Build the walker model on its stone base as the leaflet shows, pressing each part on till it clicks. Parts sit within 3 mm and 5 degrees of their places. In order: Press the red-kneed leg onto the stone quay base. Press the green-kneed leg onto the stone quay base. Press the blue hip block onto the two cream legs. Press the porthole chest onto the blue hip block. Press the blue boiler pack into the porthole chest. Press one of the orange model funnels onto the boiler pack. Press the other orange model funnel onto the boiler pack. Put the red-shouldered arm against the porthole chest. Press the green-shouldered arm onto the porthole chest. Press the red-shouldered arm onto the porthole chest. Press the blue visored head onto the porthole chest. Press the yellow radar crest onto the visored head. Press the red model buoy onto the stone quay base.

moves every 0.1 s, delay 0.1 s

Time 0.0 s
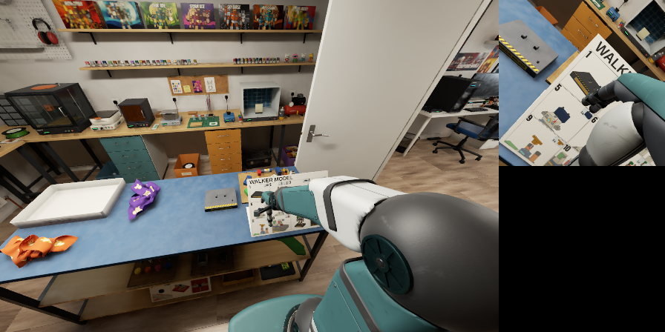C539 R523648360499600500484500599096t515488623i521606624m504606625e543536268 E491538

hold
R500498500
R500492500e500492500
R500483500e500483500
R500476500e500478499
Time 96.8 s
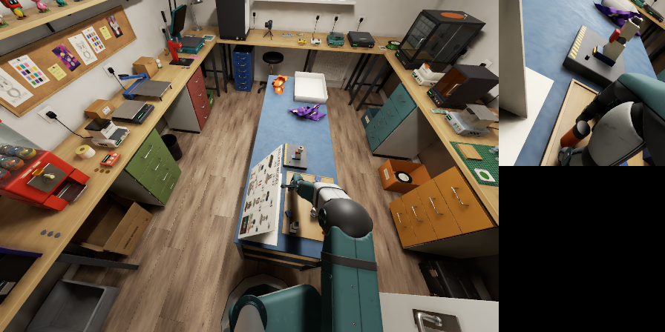C556 R563713364484599506537500593018t516524624i515570625m506543574e556593279 E577555

Rt500504500i500495500
Ri500495500
Rt500503500i500495500
Rt499504500i500495500
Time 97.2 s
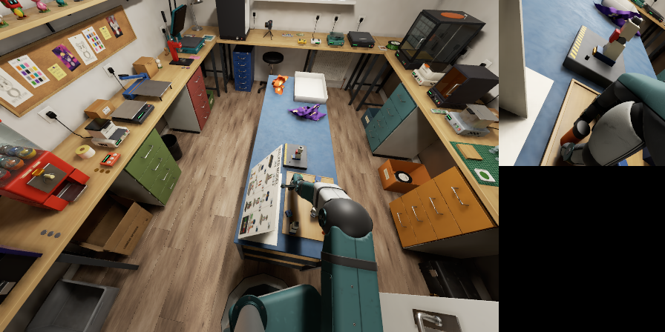C556 R563713364484599506537500593010t516528624i516564626m506543574e556593279 E577555

Ri500495500
Rt499504500i500495500
Rt501500500i500498499
Rm500500499
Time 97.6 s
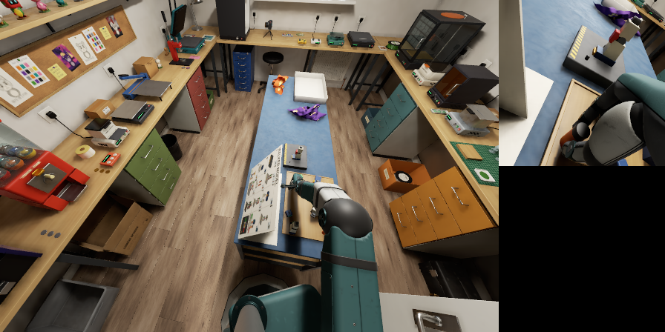C556 R563713365484599506537500593006t515531625i515560626m506543574e556593279 E577555

R500500500
Rt500501500m500500498
hold
hold
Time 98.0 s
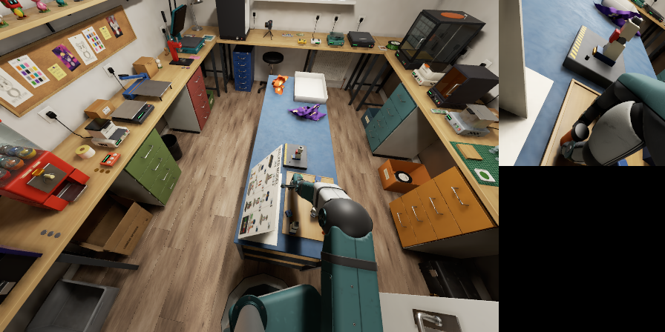C556 R563713365484599506537500593007t516529625i516560625m506543573e556593279 E577555

Rt500506498i501497499m500500499
Rt500510497i501493498m500500497
R500497500t500511497i501491498
R500494500i501490497m500500497
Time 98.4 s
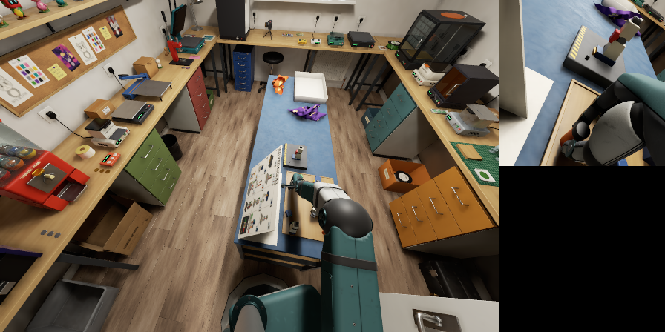C556 R563713365484599506537500593005t515532624i516560625m506543571e556593279 E577555

R500489499t501509498m500500497
R500487499m500500497
R500485500m500500497
R500486500
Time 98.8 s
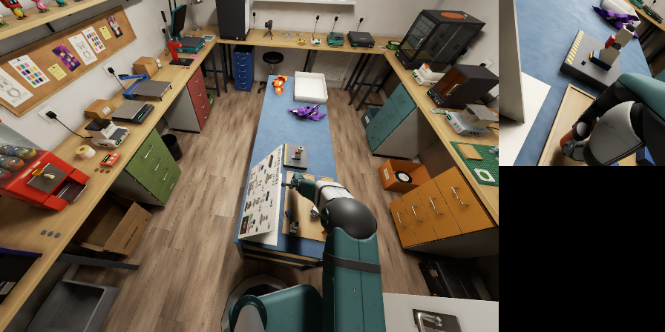C556 R563709365484599506537500593005t515532624i516559625m506544568e556590278 E577555

R500491500m500500497
hold
hold
Rt502510497m500501498
R502499500
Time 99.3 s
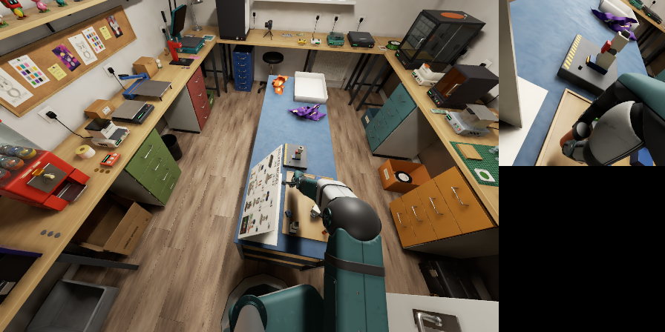C556 R563706365484599506537500593005t515532624i516559625m507544565e556587277 E577555

R511494500500501500500
R522489501500504500500
R537490501499506500500
R550493500499508500500
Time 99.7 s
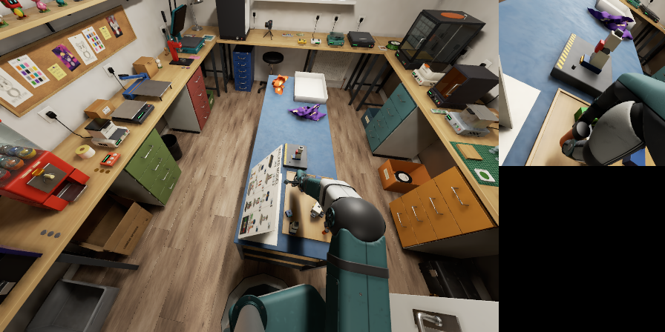C556 R568704365484599507539500592005t516532624i516559625m507545563e558586276 E577555

R557497498498509500500
R561500496498510501500
R562504494499510501500
R560507492499510500500
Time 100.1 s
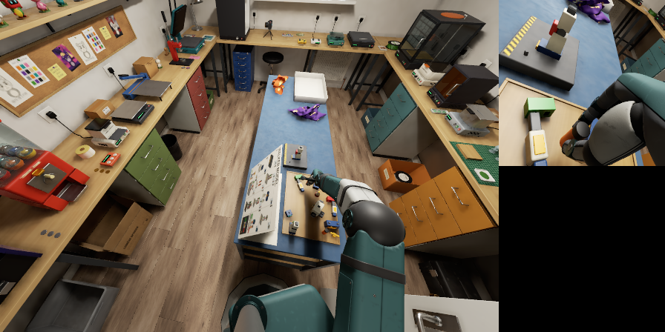C556 R590702364485599506550503587005t516532624i516559625m507545563e568588274 E577555

R554510490499508500500
R546512490499507500500
R533515492500505500500
R522516495500503500500
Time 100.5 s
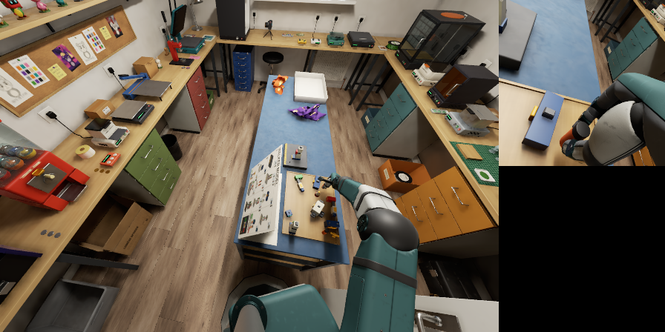C556 R611706361485599506560504580005t516532624i516559625m507545563e578595273 E577555

R511511497
R505504498500501500500
hold
hold
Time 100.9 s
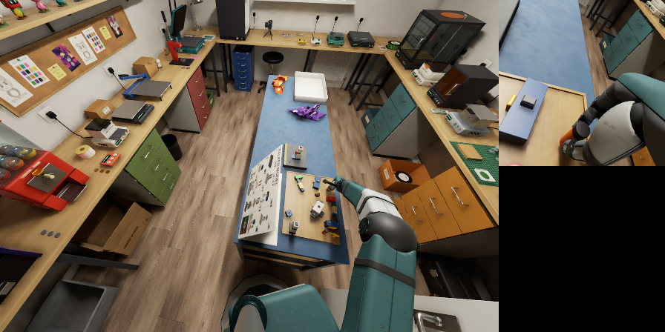C556 R617710360485599506563505578005t516532624i516559625m507545563e581599272 E577555

hold
hold
R500505499502499499500
R500510499503499498500
R499509499
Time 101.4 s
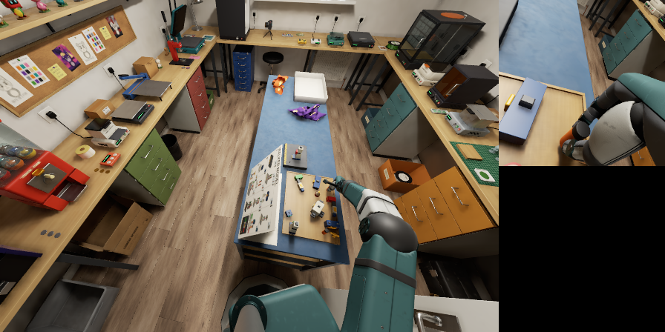C556 R617711360485599507563504578005t516532624i516559625m507545563e581600273 E577555

hold
hold
hold
Rt500505499i501495499
Rt499500500i500499500
